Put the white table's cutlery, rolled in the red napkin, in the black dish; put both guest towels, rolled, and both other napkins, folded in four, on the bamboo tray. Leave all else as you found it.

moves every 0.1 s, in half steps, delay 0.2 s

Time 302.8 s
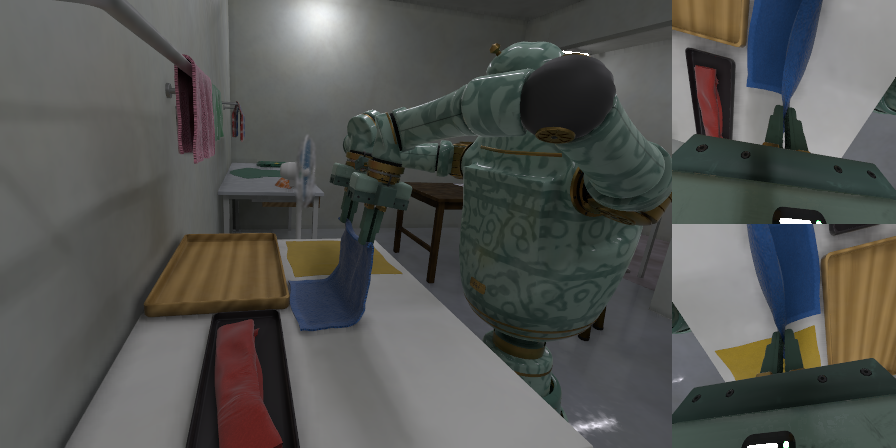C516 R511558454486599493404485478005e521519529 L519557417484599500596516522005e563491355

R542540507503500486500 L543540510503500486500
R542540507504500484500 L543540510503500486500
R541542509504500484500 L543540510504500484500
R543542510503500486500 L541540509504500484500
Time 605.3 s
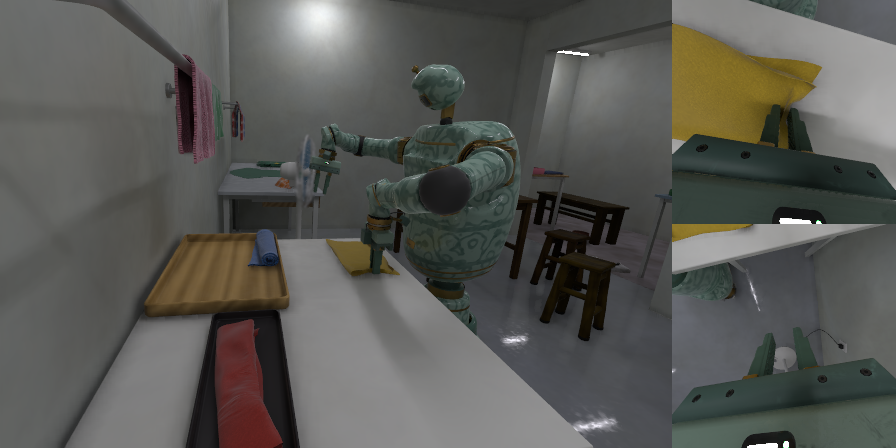C516 R487563585485598489404483478026e528519656 L532597482499600504522504403013e551527411

L501504498500500500497
hold
hold
hold
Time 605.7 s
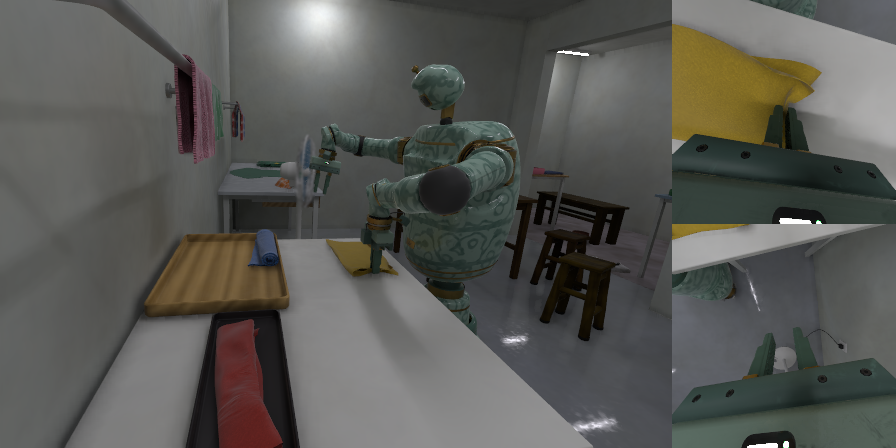C516 R488563585485598489404483478026e528519656 L532597482499600504522504403006e551527411

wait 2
L501494503498500499500
L499484506
L498472512496500498500
L498466517496500500500
L496464520496500500500
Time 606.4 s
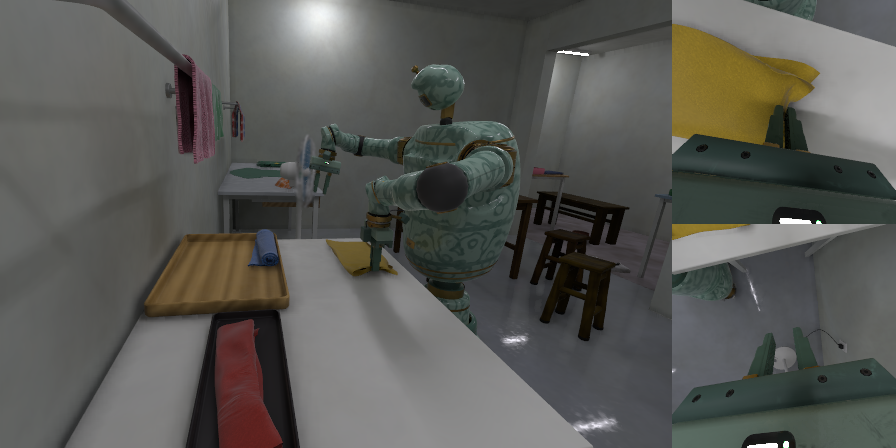C516 R487563585485598489404483478026e528520656 L531594483500600502522502403005e549524413

L494464524496500498500
L493464526496500498500
L495466527496500500500
L495466527496500500500
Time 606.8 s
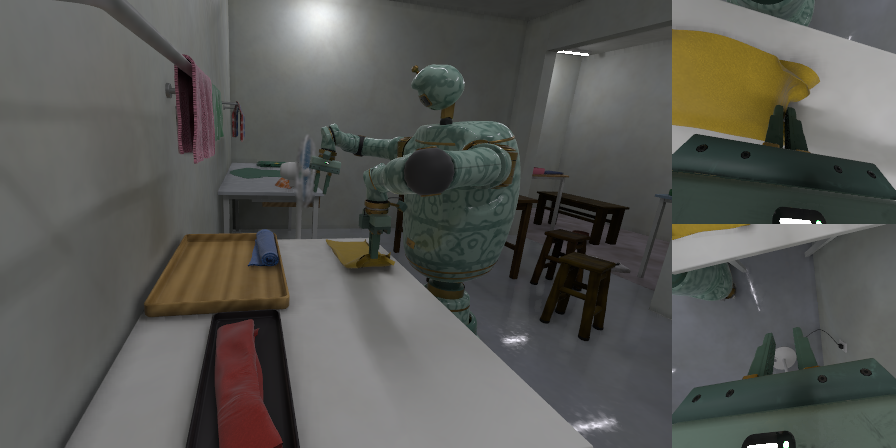C516 R487563585485598489404483478026e528519656 L530586488501600499522499403005e543517418

L493466526496500498500
L495468527496500498500
L493470530496500500500
L493474533494500499500
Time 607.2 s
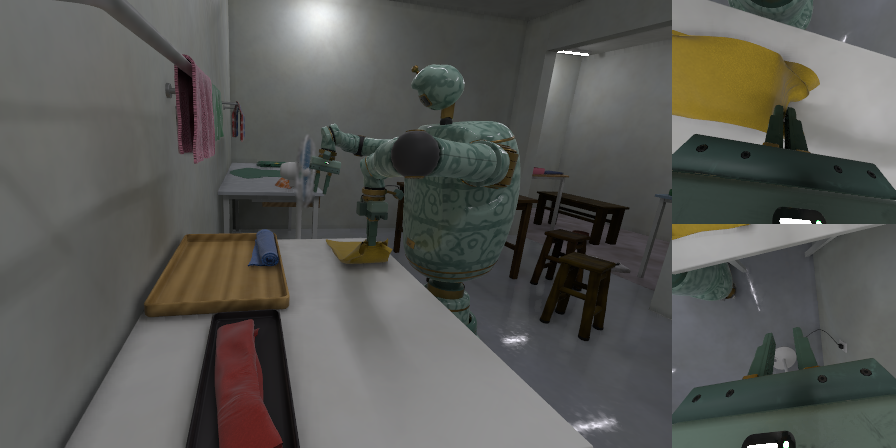C516 R487563585485598489404483478026e528519656 L529579494501600496522496403005e537510425

L492478535
L492480536496500500500
L492480536496500500500
L492480536496500500500
